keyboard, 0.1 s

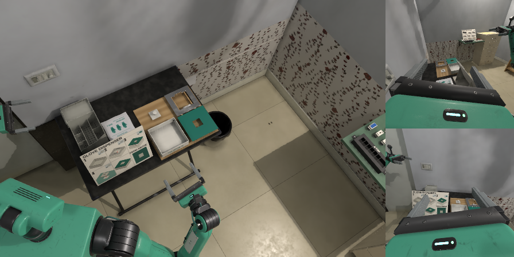R 24 1193 388, -51 7 85, 82 -26 51, 110. L -611 1202 639, 96 7 28, 26 22 -94, 110. Base. Camera 2383, 6 89 44, 100 -6 0

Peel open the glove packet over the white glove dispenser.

B 1 -25 2.3
